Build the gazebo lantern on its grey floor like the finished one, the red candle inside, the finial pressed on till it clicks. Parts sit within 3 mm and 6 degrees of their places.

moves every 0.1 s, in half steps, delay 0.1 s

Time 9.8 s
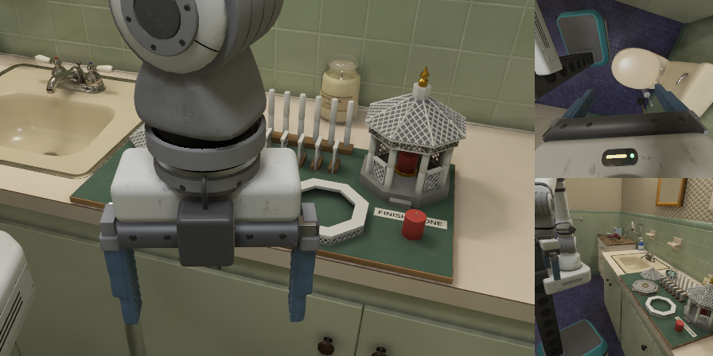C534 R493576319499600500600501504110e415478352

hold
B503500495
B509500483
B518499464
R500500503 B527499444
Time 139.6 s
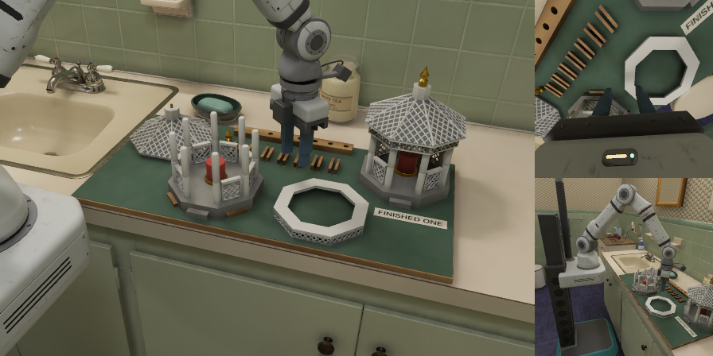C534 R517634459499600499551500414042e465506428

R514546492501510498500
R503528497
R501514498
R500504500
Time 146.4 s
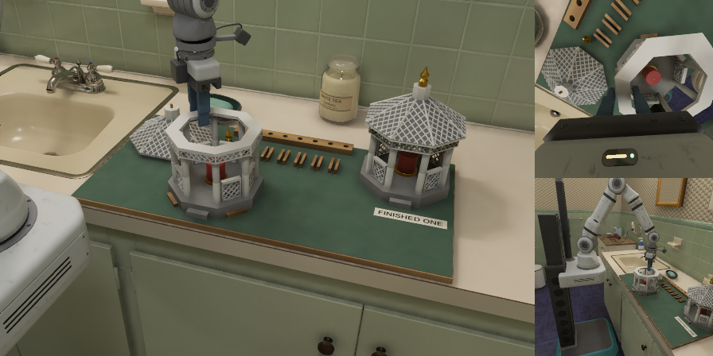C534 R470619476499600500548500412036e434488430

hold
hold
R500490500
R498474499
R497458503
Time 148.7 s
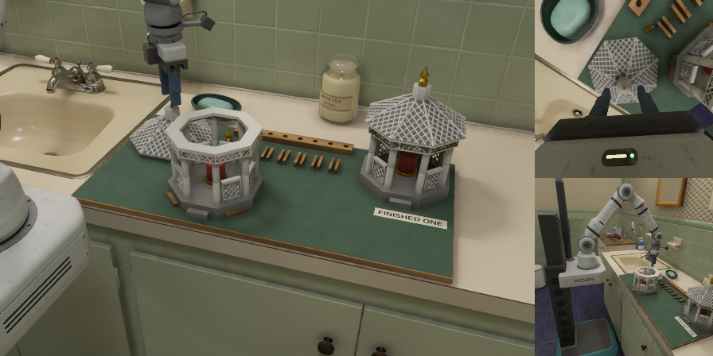C534 R451624508500600500547500412048e427497449

R497534497
R499544497500498500500
R500540500500498500475
R500526500
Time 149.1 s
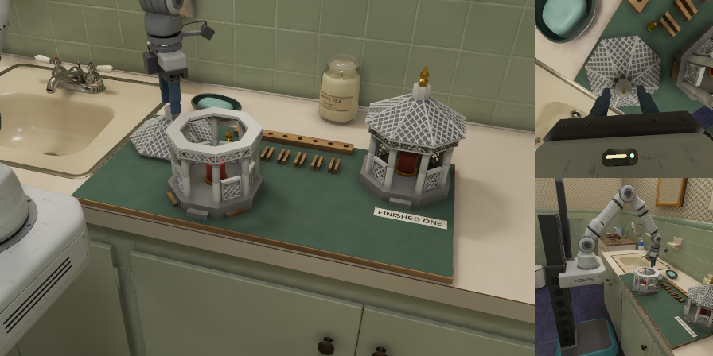C534 R451630507500600500548500412048e429500453

R500510500
hold
hold
hold
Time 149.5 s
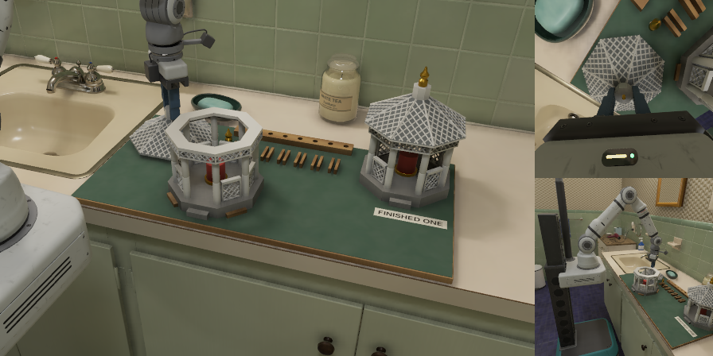C534 R451633507500600500548500412030e429501454

hold
R500500500500500500492
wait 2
R500496500
R500486500
R501454498
R501420496
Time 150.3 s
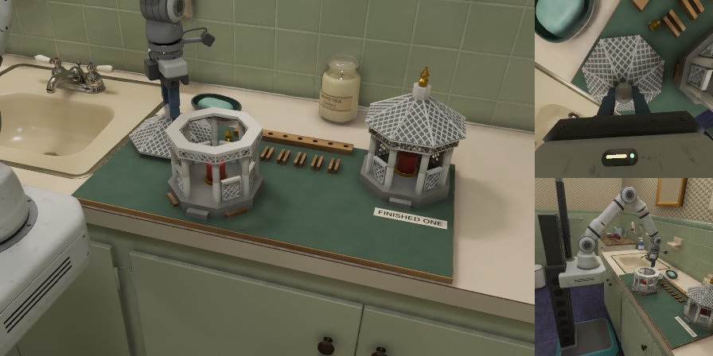C534 R451629507500600499548500412030e428499452

R503396493
R507390488
R512390481
R514392473
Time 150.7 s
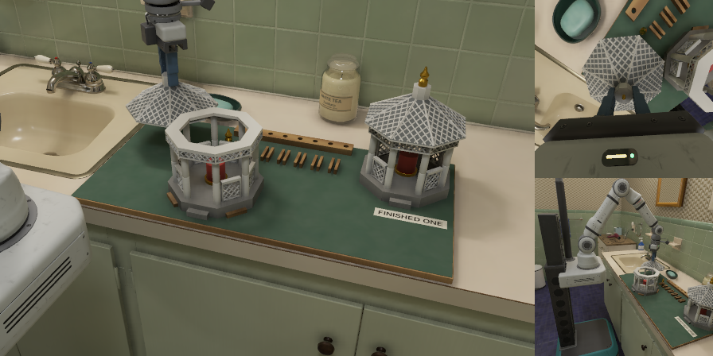C534 R452610505500600500548500412030e425492442

R523398462
R533408448
R544430431
R549454418
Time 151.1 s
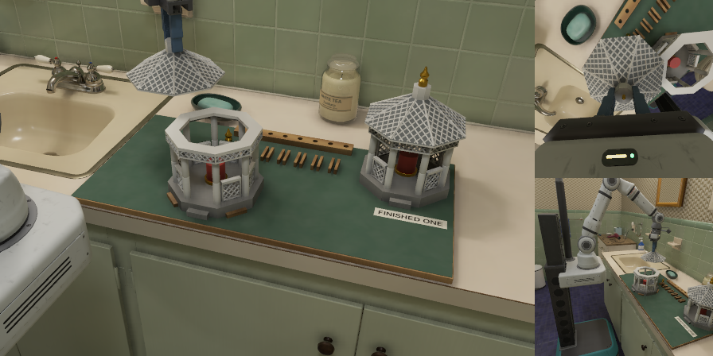C534 R459589495500600500548500412030e420482424

R553488411
R552516415
R540536434
R527540457
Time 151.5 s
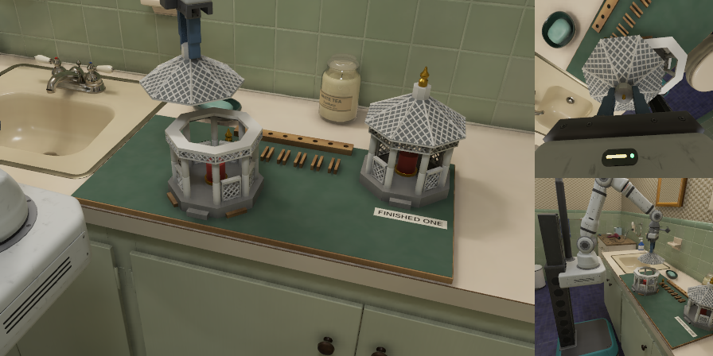C534 R469590478499600500548500412030e422480416

R516530476
R508514486
hold
R501498498
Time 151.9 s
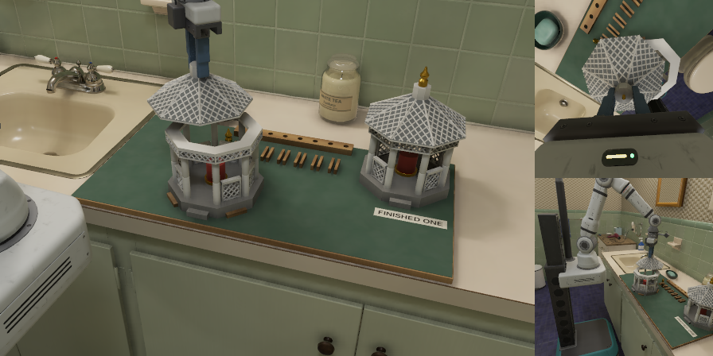C534 R471594474500600500548500412030e423481416

hold
hold
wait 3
R510500480
R520500460
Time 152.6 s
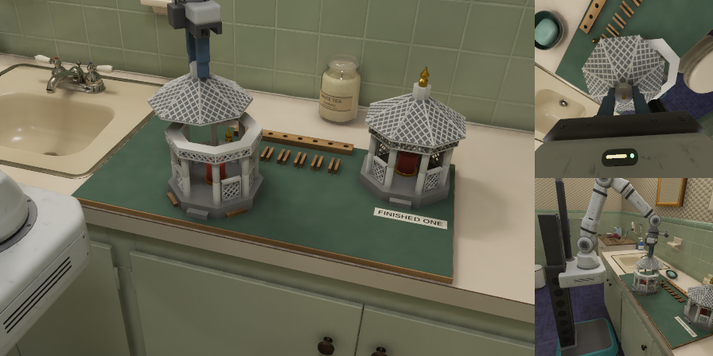C534 R471594474500600500548500412030e423480416

R526502448
R526508450
R522518459
R516524470
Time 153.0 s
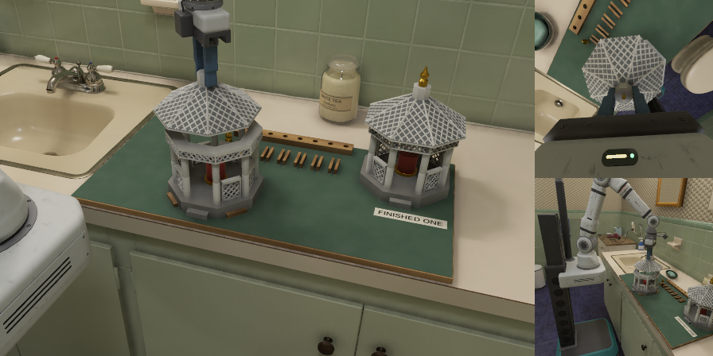C534 R476595465500600500548500412030e424480413

R509522482
R503516493500502500500
R500512500
R499512502
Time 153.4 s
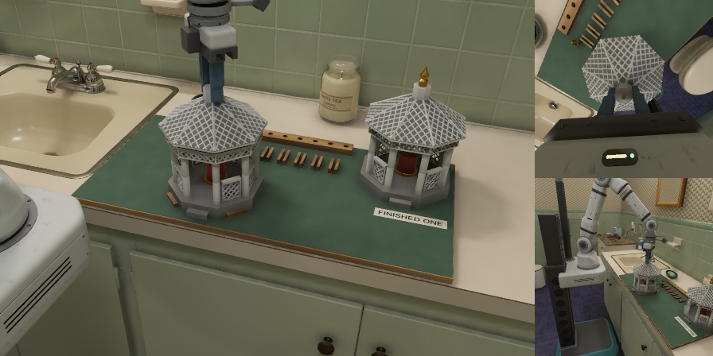C534 R478600461499600500547500412030e426481413

R500508500
hold
hold
hold
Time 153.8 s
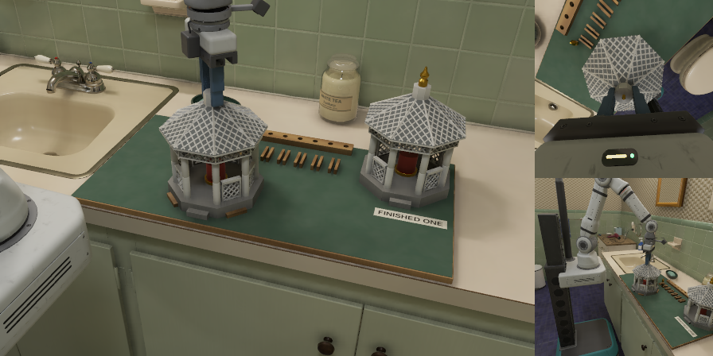C534 R478601461500600500547500412030e427481414

R500500500500500500514
hold
hold
hold
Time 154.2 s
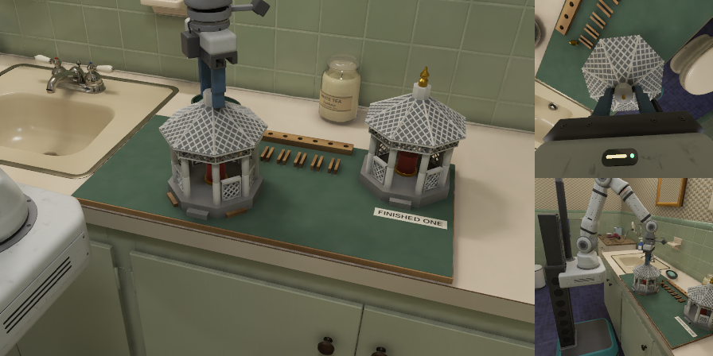C534 R478601461500600500547500412044e427481414

R500494500
R500484500
R500474500
R500466500
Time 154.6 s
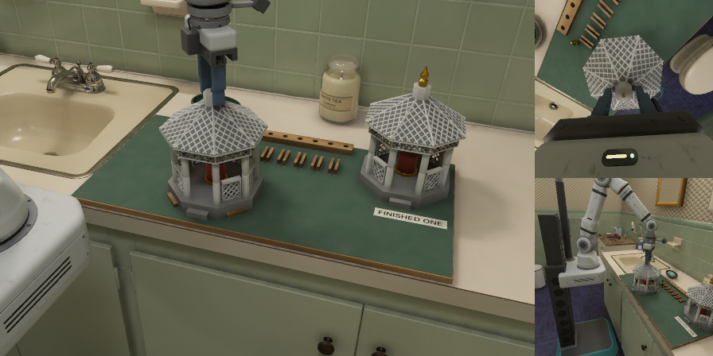C534 R478599461500600500547500412044e426480413

R500458506500504500500
R500452517500510500500
R502464539500522500485
R505490564500538500500
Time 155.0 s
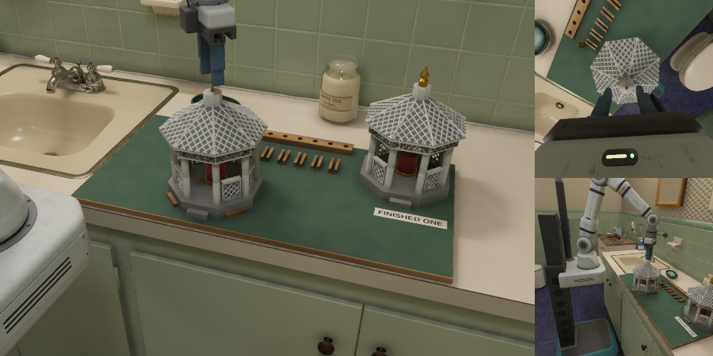C534 R478590465500600500540500408044e423479411

R508524585500548500500
R508550595500554500500
R507566593500554500500
R507574588502552501500
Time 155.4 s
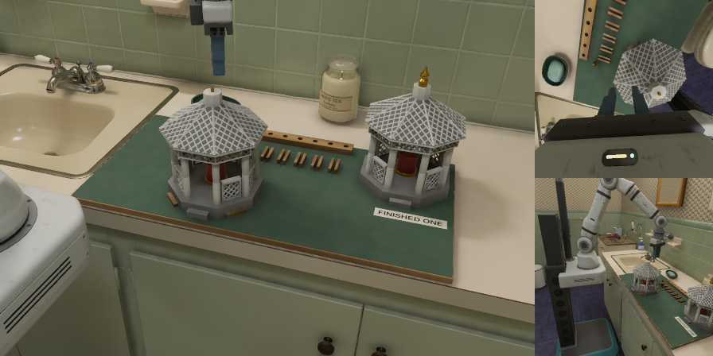C534 R480596481500600499509499400029e429483421

R507582582502550501500
R507588578502546501500
R506594569500540500500
R505598560500536500500
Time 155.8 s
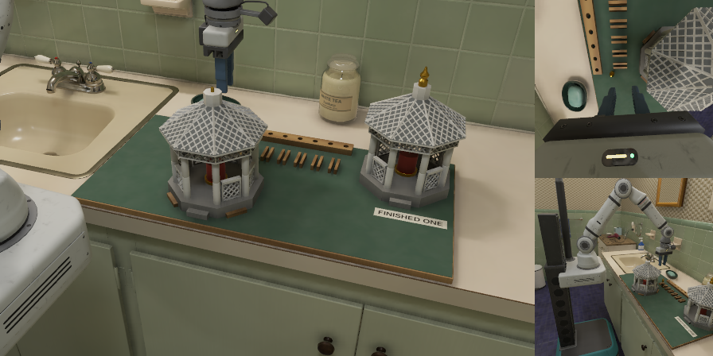C534 R481616499499600499472499404029e440497442

R504598545503526499500
R503590527503516499500
R501568509
R500540500
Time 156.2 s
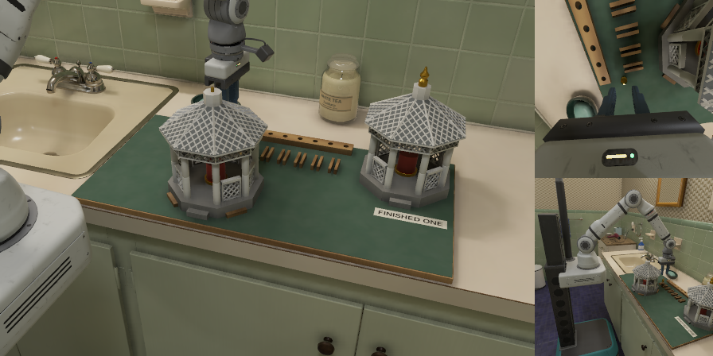C534 R481634506499600499459499409029e445508453

R500518500
R500506500
hold
hold
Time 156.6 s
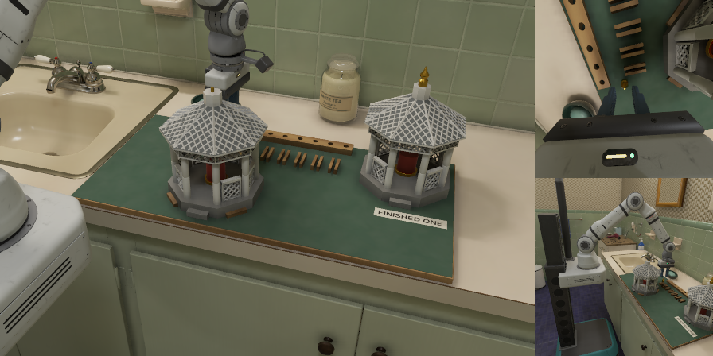C534 R481637506500600500459500409029e446510454

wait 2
R499510497
R497522497
R498534499
R500538500
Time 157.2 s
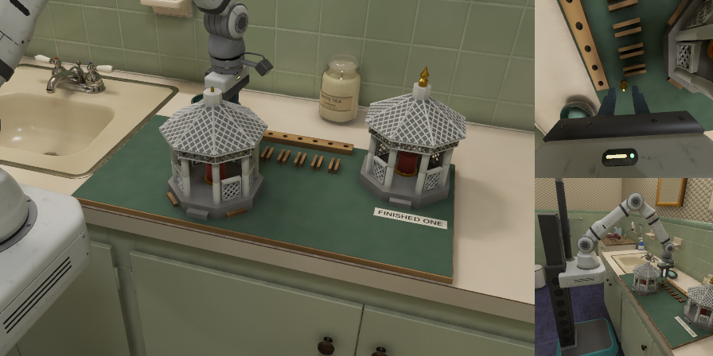C534 R481639505500600500459500409029e446511454

R500536500
R500528500
R500516500
hold
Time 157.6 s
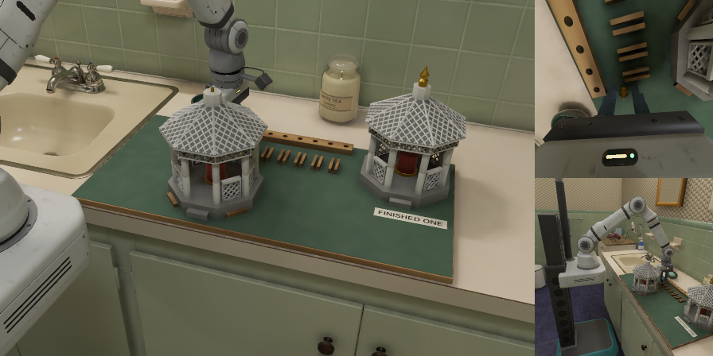C534 R481647506500600500459500409029e449515457

hold
R498498499500500500472
hold
R500500500
hold
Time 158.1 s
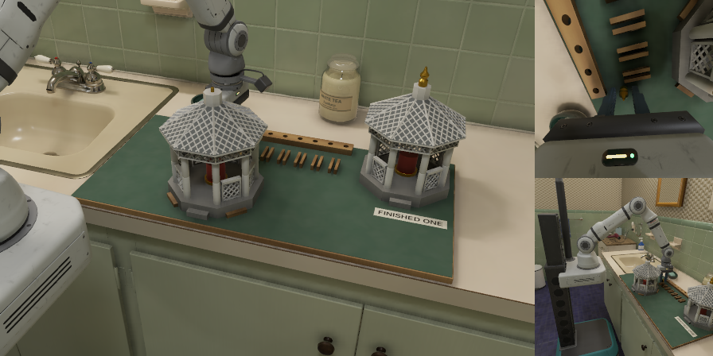C534 R481647506500600500459500409028e448515457

hold
hold
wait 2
R501496498
R501486498
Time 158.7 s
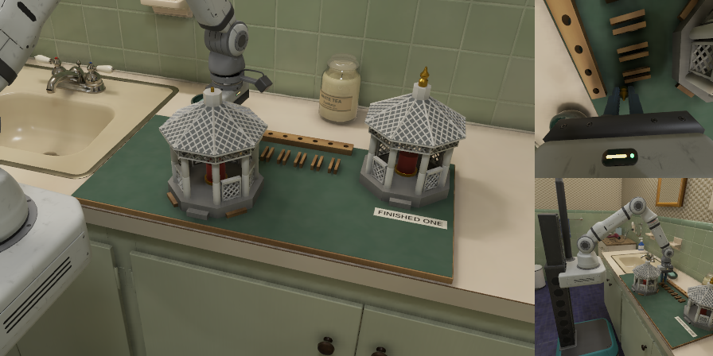C534 R481647505500600500459500409015e449515457

R499458497
R498428495500498500500
R499406487500492500500
R499398476500486500500
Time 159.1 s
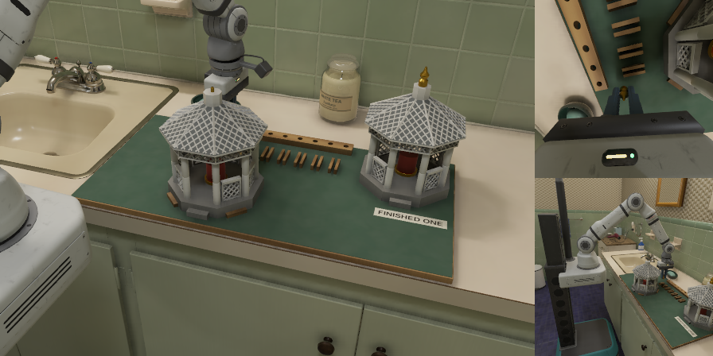C534 R481634504500600500461500408015e445507452

R497400464500478500500
R496404455500472500500
R495410447498468499500
R496414438497464501500
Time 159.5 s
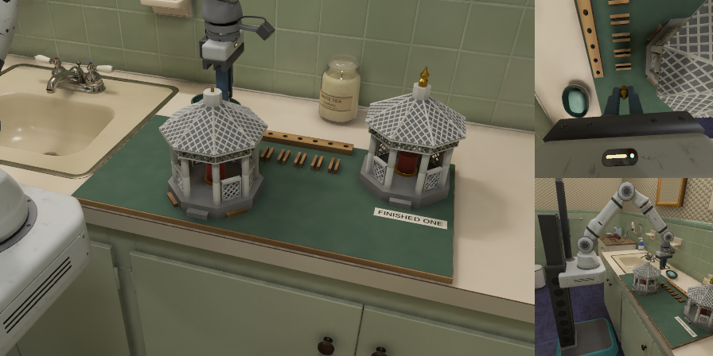C534 R480614495500600500479500402015e438494439

R496418432499460502500
R496422428500458500500
R494430421500454500500
R494436416498450499500
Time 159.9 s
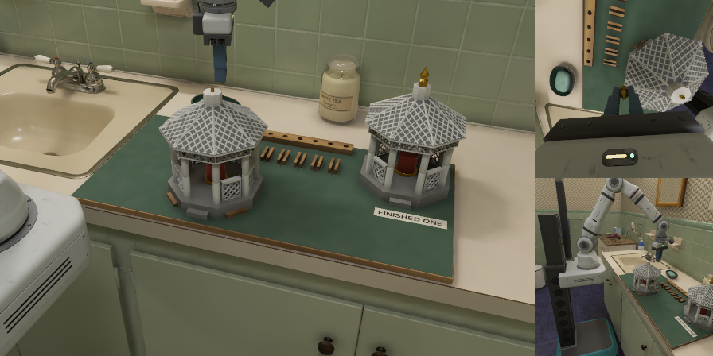C534 R479598480500600500509500400015e430484423

R494446414498448499500
R493458418498450499500
R495480436499462502500
R497498458499474502500
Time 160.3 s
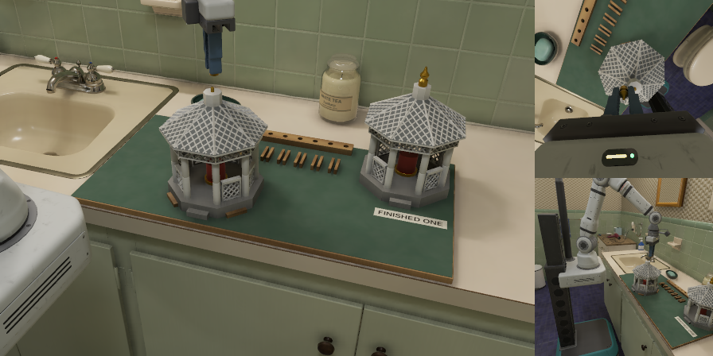C534 R478589464500600500542500409015e422479410

R499510480
R501510492498496499500
R501506498
hold
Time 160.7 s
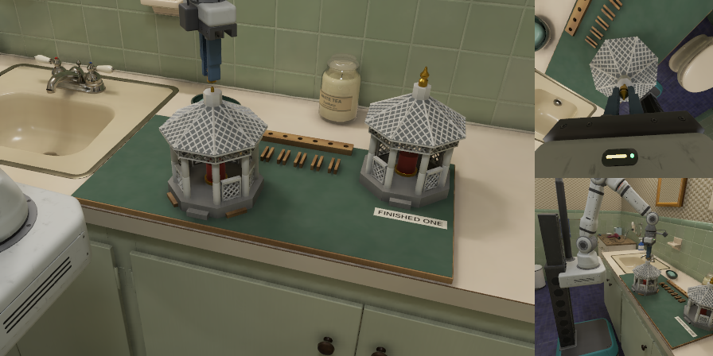C534 R478591461499600499547500412015e422479410

hold
hold
R500500500
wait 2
R501506498
R501512498
R501514498
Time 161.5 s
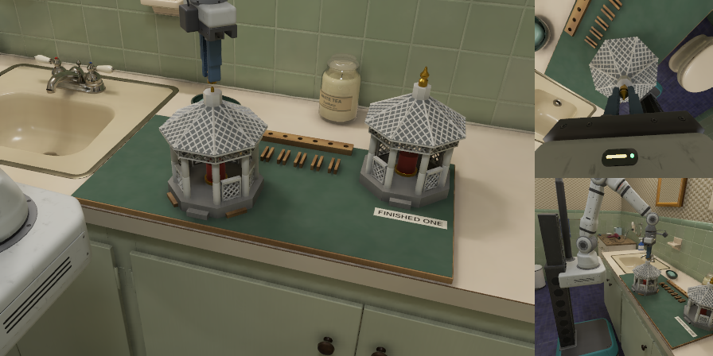C534 R478592461499600499547500412015e423479410

R500512500
R500510500
R500510500
R500512500
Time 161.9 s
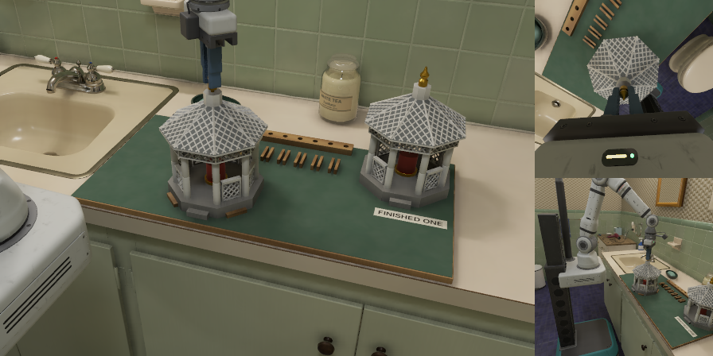C534 R478594461499600499547500412015e424480411

R500514500
R500518500
R500524500
R498528499
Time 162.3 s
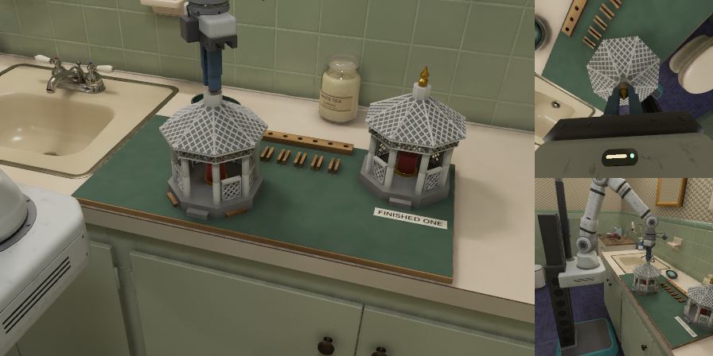C534 R478595461500600500547500412015e424480412

R498530499
hold
hold
hold
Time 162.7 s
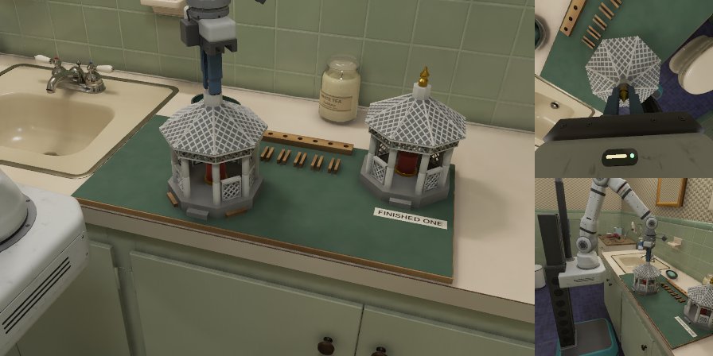C534 R478597461500600500547500412015e425480412

R500514500
R500508500
R500502500
R498498499
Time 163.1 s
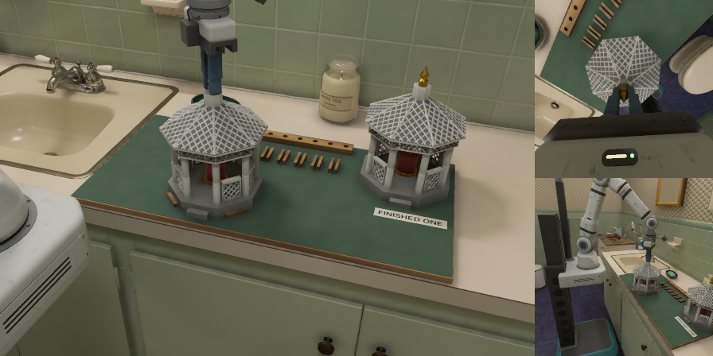C534 R478597461500600500547500412015e425480412

R498494499
R500490500
hold
hold
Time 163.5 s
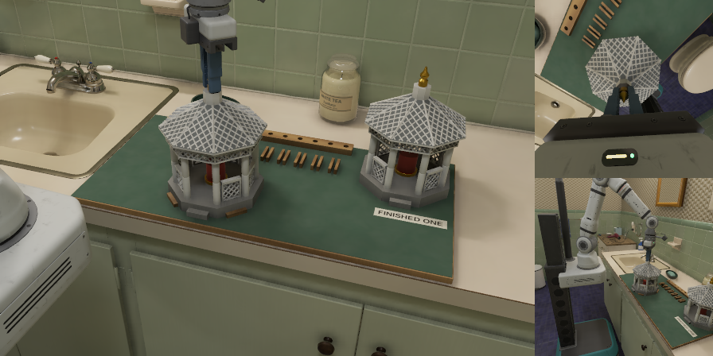C534 R478595461499600499547500412015e424480411

hold
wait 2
R500504500
R500508500
R500508500
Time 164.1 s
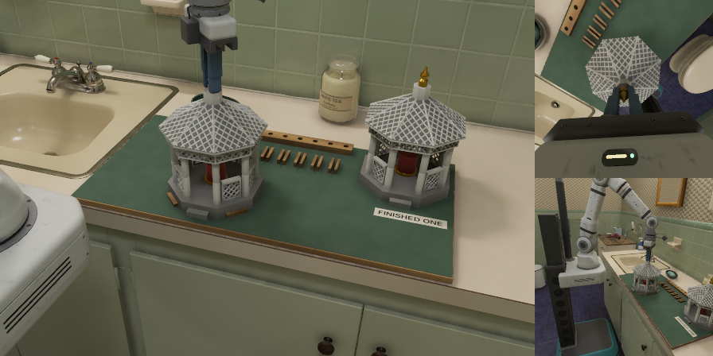C534 R478596461499600499547500412015e425480412

R500504500500500500516
hold
R500502500500500500500
hold
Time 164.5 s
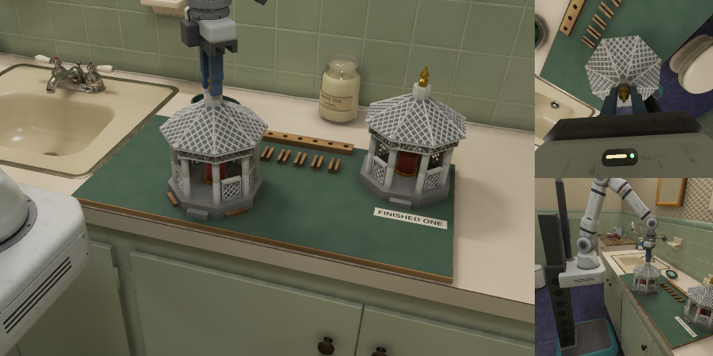C534 R478597461500600499547500412031e425480412

R499496497
R498480499
R500460500500500500540
R501444498
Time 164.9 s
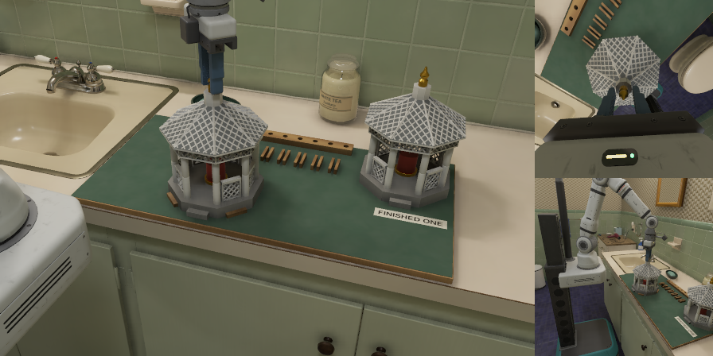C534 R478593461500600500547500412039e423479410

R502440494
R509442476
R517446457
R523454436
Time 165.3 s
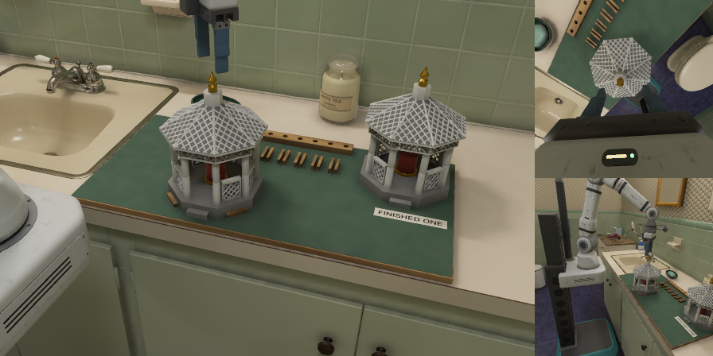C534 R479582458500600500547500412070e419478406

R528464423
R532476418
R532484418
R527490431
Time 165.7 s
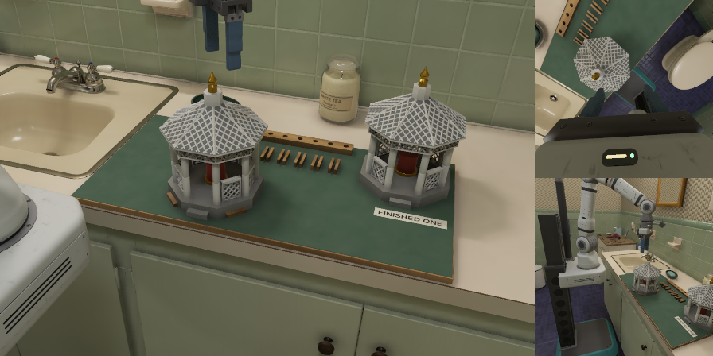C534 R486575440499600500547500412071e414476398

R520494448
R511498472
R504500489
hold
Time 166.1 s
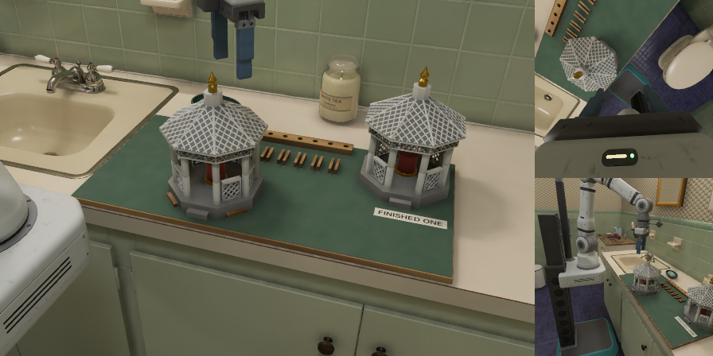C534 R489574433499600500547500412071e413476397

hold
hold
hold
hold
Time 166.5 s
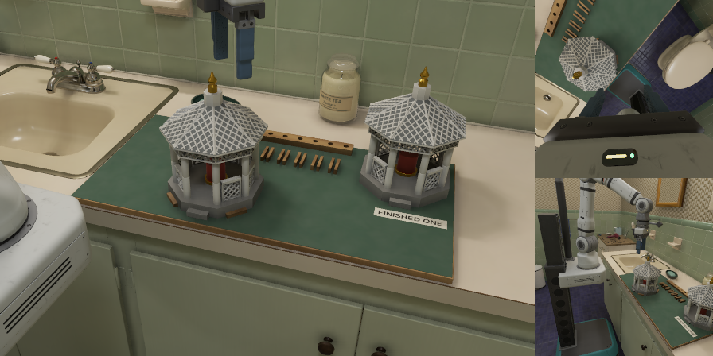C534 R489574433500600500547500412071e413476397

hold
hold
hold
hold
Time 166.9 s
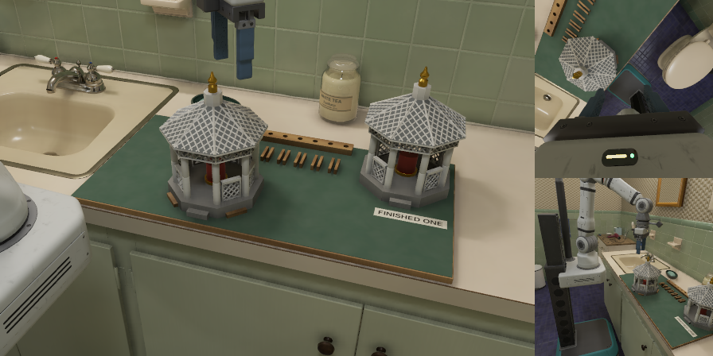C534 R489574433500600500547500412071e413476397

done
